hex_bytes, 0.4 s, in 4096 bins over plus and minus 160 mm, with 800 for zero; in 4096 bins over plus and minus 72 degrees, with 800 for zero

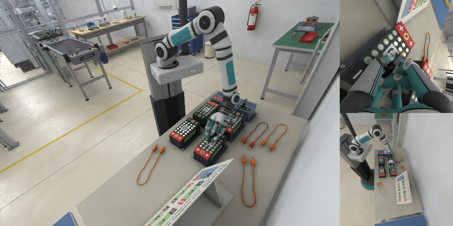R 149 707 603, -53 67 -52, -70 0 71, 11, tips 0 -19 152, -14 5 113, 7 10 149, -5 9 146, 21 7 89. Base. Camera 805, -7 64 77, 99 12 0

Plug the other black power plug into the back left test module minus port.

800800800800800800FFF8008817A08008008007A67A579F800800800800800800800800800
